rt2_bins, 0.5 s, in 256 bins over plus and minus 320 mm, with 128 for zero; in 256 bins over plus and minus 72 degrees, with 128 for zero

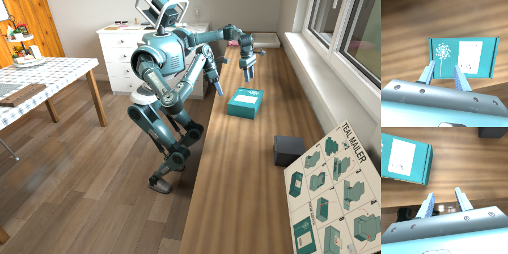R 423 -172 170, 43 -3 -90, 32 -93 18, 50. L 528 74 159, 22 -1 -98, -29 -96 -6, 45. Base. Camera 705 -1235 694, -32 76 -56, 93 37 -4

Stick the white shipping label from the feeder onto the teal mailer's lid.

0 128 128 128 128 128 128 139 106 173 132 132 112 116 151 128 128 128
